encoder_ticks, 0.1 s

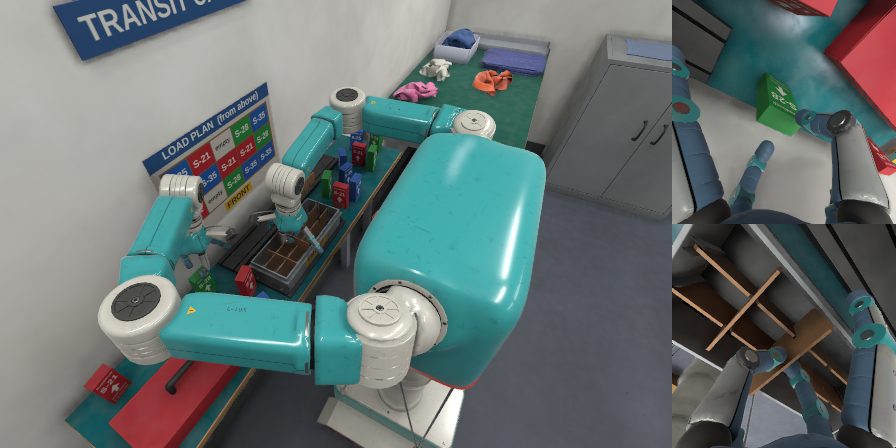R joints 92 20 -79 97 -94 87 5, 386 14 72, 8 -6 -100, 0 -100 6, 0, tips 0 -5 122, 76 0 121, 0 6 122, -85 0 118. L joints 85 46 -75 87 -96 97 -131, 520 225 106, 4 23 -97, -99 15 0, 33, tips 0 23 124, 96 0 108, 0 -23 123, -90 0 114. Torso joints 429. Base. Camera -2 472 744, 33 -60 -73, -88 -47 -2
3093,2280,1145,3148,978,3039,2099,0,0,-5,122,76,0,121,0,6,122,-85,0,118,3020,2576,1192,3041,957,3151,557,33,0,23,124,96,0,108,0,-23,123,-90,0,114,429,0,0,2048

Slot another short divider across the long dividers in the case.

3074,2270,1122,3144,951,3021,2104,1,0,6,115,75,0,122,0,-12,111,-85,0,118,3020,2576,1192,3041,957,3152,557,33,0,23,124,95,0,108,0,-23,123,-94,0,110,429,0,0,2048
